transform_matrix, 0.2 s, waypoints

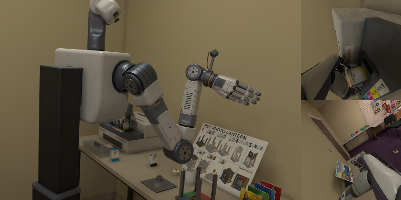R 368 -523 524, 66 -66 -36, -71 -71 0, 96, tips 15 -12 123, 21 106 124, 4 106 125, -13 107 122, -28 104 102. L 693 412 168, 15 79 -59, -98 20 2, 39, tips 15 -9 124, 15 -84 125, 6 -44 67, -10 -42 57, -22 -41 52. Base. Camera -704 -888 632, 78 61 -15, 63 -78 7
right matrix: 0.255 -0.708 0.659 0.368 -0.255 -0.706 -0.660 -0.523 0.933 0.000 -0.361 0.524; gripper: 0.096; thumb: 0.015 -0.012 0.123; index: 0.021 0.106 0.124; middle: 0.004 0.106 0.125; ring: -0.013 0.107 0.122; little: -0.028 0.104 0.102
left matrix: -0.130 -0.980 0.152 0.693 -0.580 0.199 0.790 0.412 -0.804 0.015 -0.594 0.168; gripper: 0.039; thumb: 0.015 -0.009 0.124; index: 0.015 -0.084 0.125; middle: 0.006 -0.044 0.067; ring: -0.010 -0.042 0.057; little: -0.022 -0.041 0.052
base: 0.000 0.000 0.000

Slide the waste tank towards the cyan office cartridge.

right matrix: 0.255 -0.708 0.659 0.368 -0.256 -0.706 -0.660 -0.523 0.933 0.000 -0.361 0.524
left matrix: -0.130 -0.980 0.152 0.693 -0.580 0.199 0.790 0.412 -0.804 0.014 -0.594 0.169; gripper: 0.040; thumb: 0.015 -0.008 0.124; middle: 0.006 -0.044 0.072; ring: -0.010 -0.041 0.061; little: -0.021 -0.040 0.057
